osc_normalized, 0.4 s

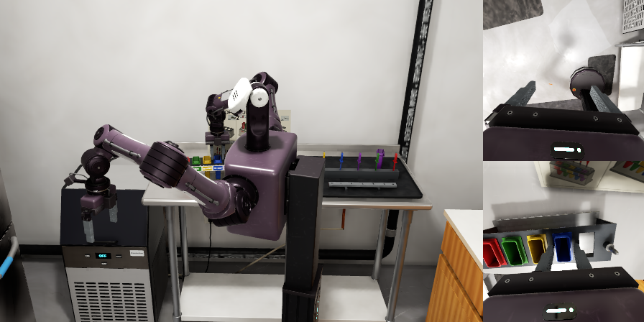R 413 -553 123, 1 -1 -100, -92 -40 0, 39. L 441 361 288, 1 4 -100, -2 -100 -4, 110. Base. Camera -304 1388 1067, 27 -87 -42, -96 -30 0

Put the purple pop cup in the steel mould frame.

[-0.004, -0.005, 0.246, 0.005, 0.013, 0.155, 0.06, 0.000, 0.000, 0.000, 0.000, 0.000, 0.000, -1.00, 0.000, 0.000, 0.000]
